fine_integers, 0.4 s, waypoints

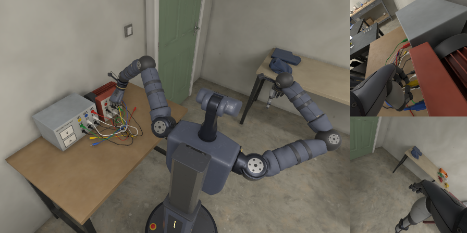R 506 -185 397, 0 0 -100, 100 0 0, 96, tips 15 -12 123, 21 106 124, 4 106 125, -13 107 122, -28 104 102. L 242 713 133, 19 18 -96, 98 4 20, 0, tips 16 -39 105, 19 -54 108, 6 -45 64, -10 -42 57, -22 -41 52. Base. Camera -583 -149 1107, 66 32 -68, 49 -87 7
50580,-18543,39692,-22207,-22213,14,9600,1494,-1206,12305,2111,10565,12424,395,10633,12532,-1255,10669,12163,-2815,10436,10223,24154,71262,13294,21225,22581,4176,0,1572,-3909,10481,1889,-5374,10800,628,-4513,6409,-1005,-4198,5746,-2178,-4112,5218,0,0,0

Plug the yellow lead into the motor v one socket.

50559,-18585,39683,-22205,-22209,6,9600,1492,-1200,12307,2112,10562,12425,393,10631,12533,-1256,10666,12164,-2815,10434,10224,24107,71267,13329,21264,22540,4160,848,1827,-2993,10692,1774,-6422,10737,632,-4316,7133,-996,-4095,6541,-2148,-3967,5855,3,0,3
